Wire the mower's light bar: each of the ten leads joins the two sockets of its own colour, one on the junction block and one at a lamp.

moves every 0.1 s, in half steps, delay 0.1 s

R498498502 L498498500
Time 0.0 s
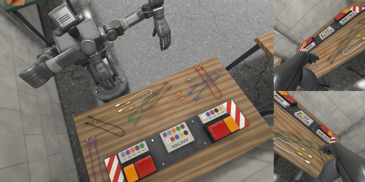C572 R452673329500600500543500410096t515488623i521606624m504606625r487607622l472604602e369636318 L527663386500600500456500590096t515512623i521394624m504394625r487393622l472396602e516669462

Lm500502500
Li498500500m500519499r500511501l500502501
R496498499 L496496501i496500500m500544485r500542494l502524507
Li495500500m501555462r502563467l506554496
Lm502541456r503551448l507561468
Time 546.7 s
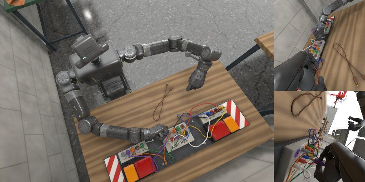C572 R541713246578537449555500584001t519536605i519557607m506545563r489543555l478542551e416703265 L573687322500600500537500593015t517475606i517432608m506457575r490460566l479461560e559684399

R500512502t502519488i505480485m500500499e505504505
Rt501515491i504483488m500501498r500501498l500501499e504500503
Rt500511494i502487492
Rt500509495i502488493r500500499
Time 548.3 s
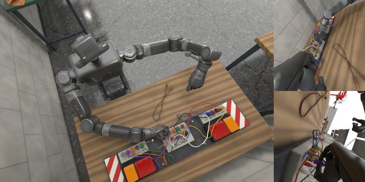C572 R541717246579535449555499584001t518535605i519557607m506545562r490543556l478542551e416706265 L573687322500600500537500593015t517475606i517432608m506457575r490460566l479461560e559684399

R496514499
R496508499
hold
hold
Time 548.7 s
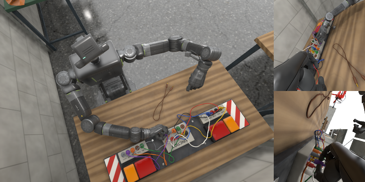C572 R541721246580531448555498584001t518535605i519557607m506545562r490543556l478542551e415710266 L573687322500600500537500593015t517475606i517432608m506457575r490460566l479461560e559684399

hold
R497498504
R499500504
R499502504e504498503
R498506502e504496501
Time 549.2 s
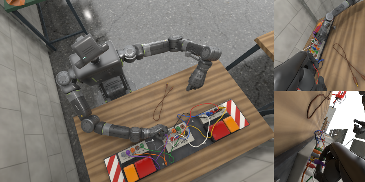C572 R541721246580531448555498584001t518535605i519557607m506545562r490543556l478542551e415710266 L573687322500600500537500593015t517475606i517432608m506457575r490460566l479461560e559684399

R498506500t503510494e502494500
R496508499e502496500
Re502498500
Rt503512494i503488492
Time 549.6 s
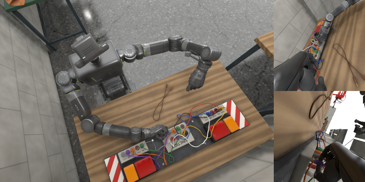C572 R541723246580531448555498583001t518535605i519557607m506545562r490543556l478542551e414709266 L573687322500600500537500593015t517475606i517432608m506457575r490460566l479461560e559684399

Rt502515492i503485490
Rt503517490i504483488
Rt504520488i505481486
R498504502502500498500t504524484i505478482
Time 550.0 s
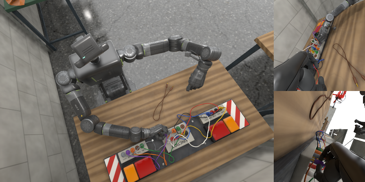C572 R541723246580531448555498583001t518535605i519557607m506545562r490543556l478542551e415709266 L573687322500600500537500593015t517475606i517432608m506457575r490460566l479461560e559684399

R498510502506500497500t505525483i506477481
R498514502511500495500t504527481i506474480e505516509
R498516502513498496500e503516508
R499518504513498496500t505527482e505516509
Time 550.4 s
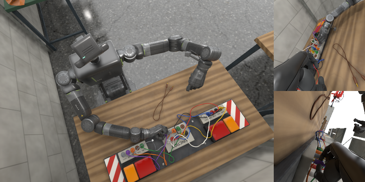C572 R541724246580532450555493583001t517535605i519557607m506545562r490543556l478542551e415711267 L573687322500600500537500593015t517475606i517432608m506457575r490460566l479461560e559684399

R499522504513500496500e505520511
R498524502511500495500e504522513
R498528502511500495500e504524513
R500528502510498497500t507526481e505520511
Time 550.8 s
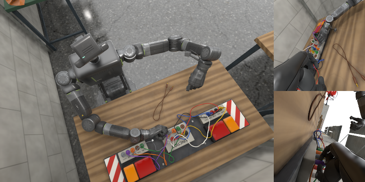C572 R541725246582532452554485583000t515536605i519558607m506545562r490543556l478542551e415713268 L573687323500600500537500593015t517475606i517432608m506457575r490460566l479461560e559684399

Re503510506
R500520502
R500520502501500504500e502496500
R500520502503500504500e502492498
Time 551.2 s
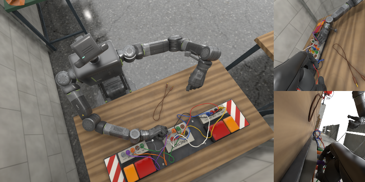C572 R541726246582533454554480582000t513536605i519558607m506545562r490543556l478542551e415713268 L573687323500600500537500593015t517475606i517432608m506457575r490460566l479461560e559684399

R500518502503498506500e504490499
R499514504497498506500e503490496
R499506504487500506500
R499498504479500507500
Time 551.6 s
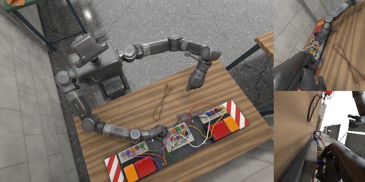C572 R541727246581536454554482582000t513537605i519558608m506545562r490543556l478542551e415710267 L573687323500600500537500593015t517475606i517432608m506457575r490460566l479461560e559684399

R499490506473500506500
R497486506477500505500
R497488504
R497494504500500498500
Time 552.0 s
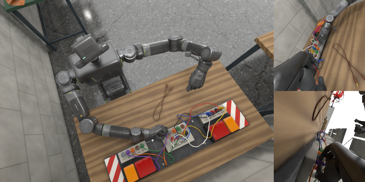C572 R541726246580532448555498584000t516536605i519557608m506545562r490543556l478542551e414704264 L573687322499600500537500593015t517475606i517432608m506457575r490460566l479461560e559684399

R497502504507500495500
R498506502509500495500
hold
hold
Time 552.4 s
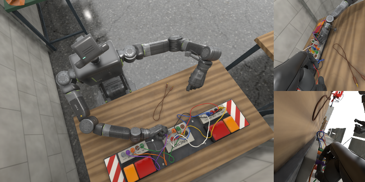C572 R541726246580531449555493583000t516536605i519557608m506545562r490543556l478542551e414707265 L573686322500600500537500593015t517475606i517432608m506457575r490460566l479461560e559684399

hold
Rt503514491i503485491
Rt501500500i500499500
Rt500499500i500501500
Rt500498500i500501500
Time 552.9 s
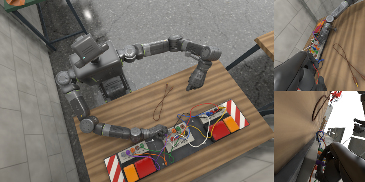C572 R541726246581531450555493583002t515535606i518559608m506545562r490543556l478542551e414707265 L573687322500600500537500593015t517475606i517432608m506457575r490460566l479461560e559684399

Rt500498500i500501500
Rt501497500i500502500
Rt501491501i499509499m500499504r500498504l500498503
Rt502490500i499509499m500498507r500499503
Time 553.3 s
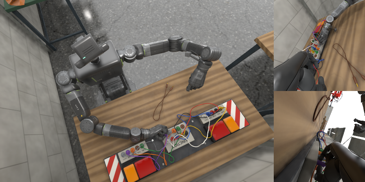C572 R541727246580532450555493583008t515530606i518562608m506545563r490543557l478541551e414708265 L573687322500600500537500593015t517475606i517432608m506457575r490460566l479461560e559684399

Rt502494500i499506499m500498508r500498507l501498506
Rt501499500i499501500m500499507r500500504l500500504
R496490501t501502500m500501505r500500504l500500502
R494480503r500500502l500500502
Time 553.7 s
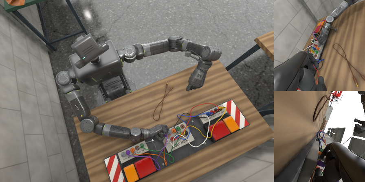C572 R541726246580532450555493583016t517525606i517568607m506543572r490542563l478540557e414707265 L573687322500600500537500593015t517475606i517432608m506457575r490460566l479461560e559684399

R487466506t500501500m500501502r500500502
R478456513
R465450522r500499501l501500501e464436469
R447450535r500499501l501500501
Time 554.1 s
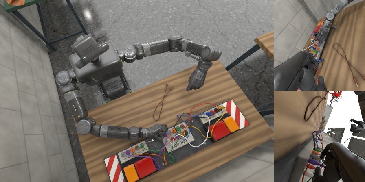C572 R539720248580532450555493583015t517526606i517568607m506544574r490541564l478540558e411702262 L573687322500600500537500593015t517475606i517432608m506457575r490460566l479461560e559684399

R447448533
R469436518r500500501
R491424507r500500501
R498420502
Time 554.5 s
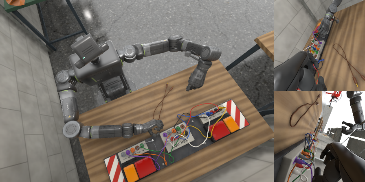C572 R531708253580531450555493583015t517526606i517568607m506544574r490541566l479540559e402684256 L573687322500600500537500593015t517475606i517432608m506457575r490460566l479461560e559684399

R498436502
R498466500
hold
hold
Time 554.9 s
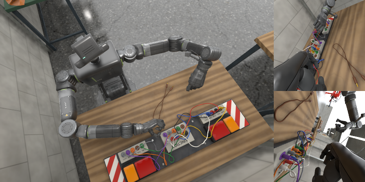C572 R531698253580532450555493583015t517526606i517568607m506544574r490541566l479540559e402676256 L573687322500600500537500593015t517475606i517432608m506457575r490460566l479461560e559684399

hold
hold
hold
R496498501
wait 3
B500503500
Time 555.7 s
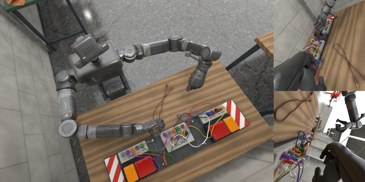C572 R531698253580532450555493583015t517526606i517568607m506544574r490541566l479540559e402676256 L573687322500600500537500593015t517475606i517432608m506457575r490460566l479461560e559684399

B500511500
B500523500
B499535500
B499544500
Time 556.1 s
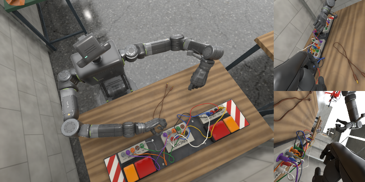C572 R535698255581531450555492583015t517526606i517568607m506544574r490541566l479540559e406676258 L578686324500600500537500593015t517475606i517432608m506457575r490460566l479461560e563684401

B499551500
B500554499
B500556499
B499553500
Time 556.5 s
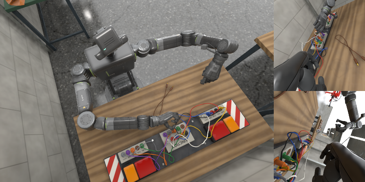C572 R556698265580532450555493583015t517526606i517568607m506544574r490541566l479540559e425676267 L599687334499600500537500593015t517475606i517432608m506457575r490460566l479461560e582684410

B499548500
B499540500
B500531500
B500519500
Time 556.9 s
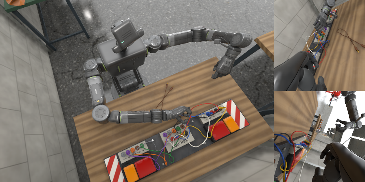C572 R575698273580532449555493583015t517526606i517568607m506544574r490541566l479540559e445676277 L617687343499600500537500593015t517475606i517432608m506457575r490460566l479461560e603684419

B500508500
hold
hold
hold
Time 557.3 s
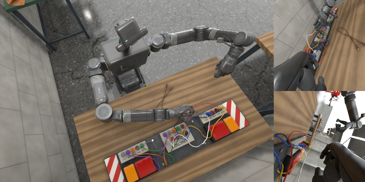C572 R576698273580532450555493583015t517526606i517568607m506544574r490541566l479540559e447676277 L618686343500600500537500593015t517475606i517432608m506457575r490460566l479461560e605684420

hold
hold
hold
hold
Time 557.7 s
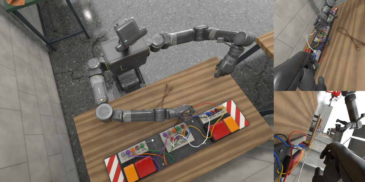C572 R577698274580532450555493583015t517526606i517568607m506544574r490541566l479540559e448676278 L619687343499600500537500593015t517475606i517432608m506457575r490460566l479461560e605684420

R496496501
hold
R499498506502500500500 L498498502
R498500512506498503500
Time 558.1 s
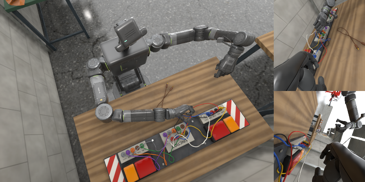C572 R577698274580532450555493583015t517526606i517568607m506544574r490541566l479540559e448676278 L619687343500600500537500593015t517475606i517432608m506457575r490460566l479461560e605684420

R498498518510498503500
R497498526513498506500e504496503
R496500532517498508500e506496503
R495500538521498511500e508496503
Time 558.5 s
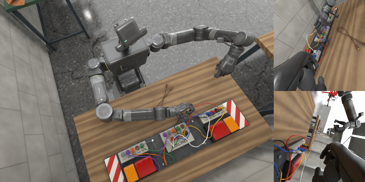C572 R577699278580538453554488583015t517526606i517568607m506544574r490541566l479540559e448675278 L619687343500600500537500593015t517475606i517432608m506457575r490460566l479461560e605684420

R494502544523498511500e508494503
R493502550526498514500e510494503
R491502553528498516500e510494503
R487502555530500518500e509488505
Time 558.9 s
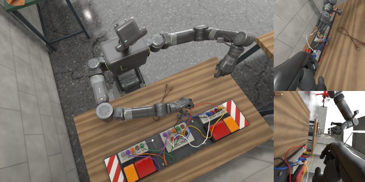C572 R575700289575555464555478581015t517526606i517568607m506544574r490541566l479540559e449673278 L619687343500600500537500593015t517475606i517432608m506457575r490460566l479461560e605684420

R484502560533502523500e511488506
R482502562535506525500e511490506
R480504562535508527500e513490506
R478502562535510527500e513484508
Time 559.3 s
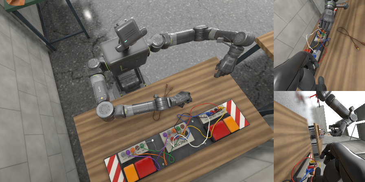C572 R572702300565572475561470574015t517526606i517568607m506544574r490541566l479540559e451671279 L619687343500600500537500593015t517475606i517432608m506457575r490460566l479461560e605684420

R475504563535512529500e513484508
R474502561534516531500e513486508
R472502559532520531500e513488508
R471500555532524531500e515482510
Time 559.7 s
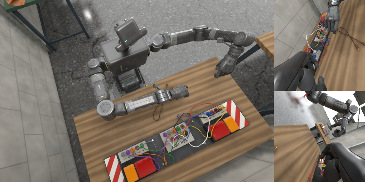C572 R566704314544590491576469557015t517526606i517568607m506544574r490541566l479540559e453667281 L619687343500600500537500593015t517475606i517432608m506457575r490460566l479461560e605684420

R471500555532528531500e513482510
R471498551530532530500e515484510
R472498547527534528500e513484510
R472498541525536525500e513484510
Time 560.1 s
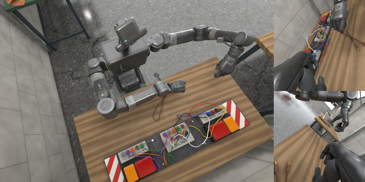C572 R560705325523597503592477533015t517526606i517568607m506544574r490541566l479540559e455664283 L619687343500600500537500593015t517475606i517432608m506457575r490460566l479461560e605684420

R475496539523538523500e513486510
R477494535523540521500e515482512
R480492532520542517500e513482512
R482494528519542513500e511486510
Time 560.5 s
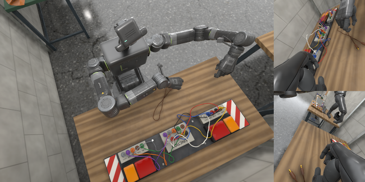C572 R555704333510598514599489503015t517526606i517568607m506544574r490541566l479540559e457660284 L619687343500600500537500593015t517475606i517432608m506457575r490460566l479461560e605684420

R485490524517542510500e513484512
R485492520517542508500e515488512
R487490519515540506500
R490492515514538502500
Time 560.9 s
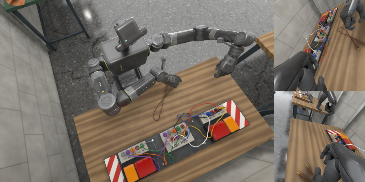C572 R552703337510597523596496473015t517526606i517568607m506544574r490541566l479540559e458657286 L619687343500600500537500593015t517475606i517432608m506457575r490460566l479461560e605683420

R490490513512536500500
R492488511512534500500
R493488509510530497500e511496508
R495490507508526497500
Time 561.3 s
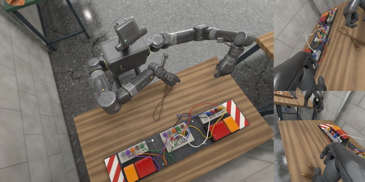C572 R551701339516595527588499453015t517526606i517568607m506544574r490541566l479540559e459655288 L619687343500600500537500593015t517475606i517432608m506457575r490460566l479461560e605684420

R495490505508524497500
R495490505506520497500
R496492503504516497500
R496494503504512497500
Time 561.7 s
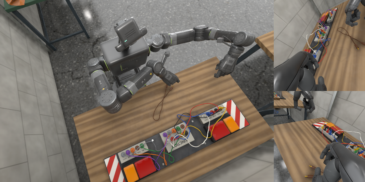C572 R551699340523593529579500438015t517526606i517568607m506544574r490541566l479540559e460654289 L619687343500600500537500593015t517475606i517432608m506457575r490460566l479461560e605684420

R496494503504508497500
R498496502502504498500
R498498500500502500500
hold
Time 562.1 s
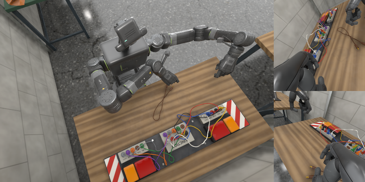C572 R551699341525592530576500435015t517526606i517568607m506544574r490541566l479540559e460653289 L619687343500600500537500593015t517475606i517432608m506457575r490460566l479461560e605684420

hold
R496536501
R496574501
R498598502
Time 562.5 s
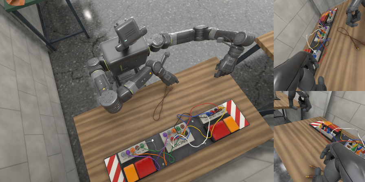C572 R551706341525592530576500435015t517526606i517568607m506544574r490541566l479540559e461657288 L619687343500600500537500593015t517475606i517432608m506457575r490460566l479461560e605684420

R498598502e520568488
R498596502e520602487
R496592501e514630486
R496580501e507630493
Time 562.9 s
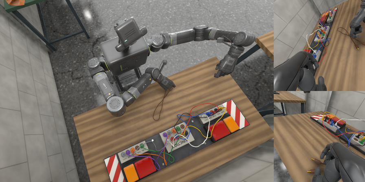C572 R551727341525592530576501435015t517526606i517568607m506544574r490541566l479540559e464677285 L619687343500600500537500593015t517475606i517432608m506457575r490460566l479461560e605684420

R498566500e502610500
R498538500e499566504
hold
hold
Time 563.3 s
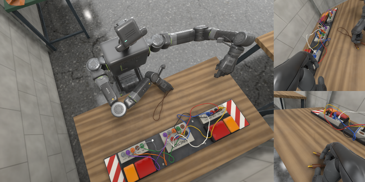C572 R551736341525592530576500435015t517526606i517568607m506544574r490541566l479540559e464692285 L619687343500600500537500593015t517475606i517432608m506457575r490460566l479461560e605684420

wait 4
R498498500
hold
hold
hold
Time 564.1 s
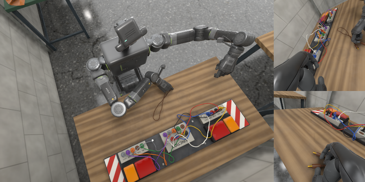C572 R551736340525592530576500435015t517526606i517568607m506544574r490541566l479540559e464692285 L619687343500600500537500593015t517475606i517432608m506457575r490460566l479461560e605684420

R497504496498508498500
R497512494498516498500
R495516491500520500500e509532509
R495516491500520500500e507544511
R495518495e505540511
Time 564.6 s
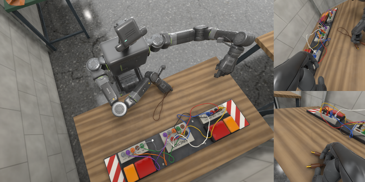C572 R551738339528592527570500428015t517526606i517568607m506544574r490541566l479540559e465695286 L619687343500600500537500593015t517475606i517432608m506457575r490460566l479461560e605684420

R496518499500504500500
R498516500
R498510502500498500500e497524506
R496504503500484500500e486530500
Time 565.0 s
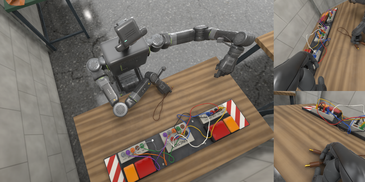C572 R551742338530592526566500425015t517526606i517568607m506544574r490541566l479540559e464702287 L619687343500600500537500593015t517475606i517432608m506457575r490460566l479461560e605684420

R493502507500470500500
R493502507500462500500
R493500509500460500500
R493500509500460500500
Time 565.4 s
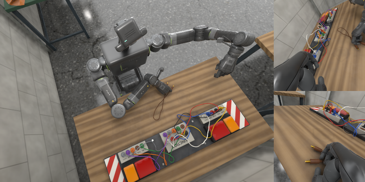C572 R550743339524592531580500440015t517526606i517568607m506544574r490541566l479540559e459704285 L619687343500600500537500593015t517475606i517432608m506457575r490460566l479461560e605684420

R491500509500460500500
R491500507500462500500
R493500507500464500500
R495500505500476500500t499499501e495482493
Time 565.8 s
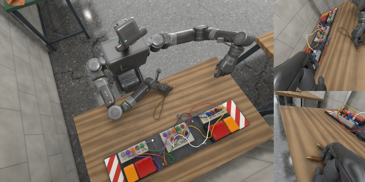C572 R548743341515592535592500461014t517527606i517568607m506544574r490541566l479540559e456702283 L619687343500600500537500593015t517475606i517432608m506457575r490460566l479461560e605684420

Rt499498501
Ri500500501
Rt499498501
hold
R496496501
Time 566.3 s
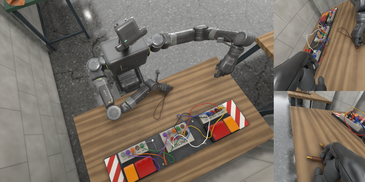C572 R548743341511592537596500471015t517526606i517568608m506544574r490541566l479540559e455700282 L619687343500600500537500593015t517475606i517432608m506457575r490460566l479461560e605684420

R496488501
R497484504500494498500
R497488510500480498500t500501500
R496496514500470500500
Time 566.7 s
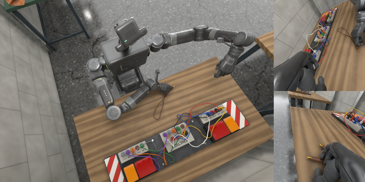C572 R547742342511592537596500472016t517525607i517568608m506544574r490541566l479540559e455699281 L619687343500600500537500593015t517475606i517432608m506457575r490460566l479461560e605684420

R494500515500468500500i500500499
R494504513500474500500
R497510506
R497510504
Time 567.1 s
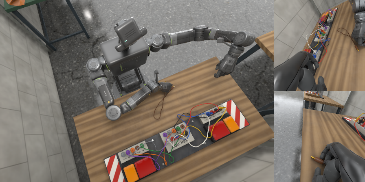C572 R547742344503592538600500492015t517526607i517568608m506544574r490541566l479540559e456697281 L619687343500600500537500593015t517475606i517432608m506457575r490460566l479461560e605684420

R498506502
R498502502500500500500
Rt501500500
hold
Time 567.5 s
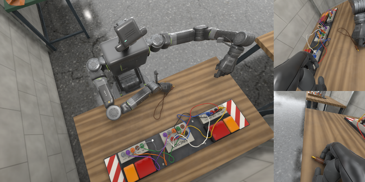C572 R547743345502592539600500494015t517526606i517568607m506544574r490541566l479540559e456698281 L619687343500600500537500593015t517475606i517432608m506457575r490460566l479461560e605684420

Rt500502500i500498500
Rt500505500i500495500
hold
Ri501495500
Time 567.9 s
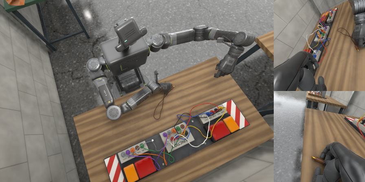C572 R547743345502592539600500494013t517527606i517566607m506544574r490541566l479540559e456698281 L619687343500600500537500593015t517475606i517432608m506457575r490460566l479461560e605684420

Ri501495500
hold
Rt500502501i500496501
Rt500503501i500496501
